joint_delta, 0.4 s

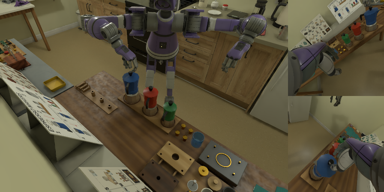R joints 130 69 -90 116 110 -63 -18, 448 -184 259, 0 0 -100, 44 90 0, 34, tips 15 22 124, 24 71 126, 6 72 126, -10 40 66. L joints 134 83 -84 105 108 -75 -16, 459 340 305, 0 0 -100, -77 64 0, 34, tips 15 -22 124, 24 -71 125, 6 -72 126, -10 -40 66. Torso joints 414. Base. Camera 1257 -23 832, -71 -7 -70, -10 100 0

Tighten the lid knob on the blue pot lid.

R466510489514473533494500t500500500i500499500m500500500r500500500 L500500500500500500500501t500501500i500500500r500500499 B500500500
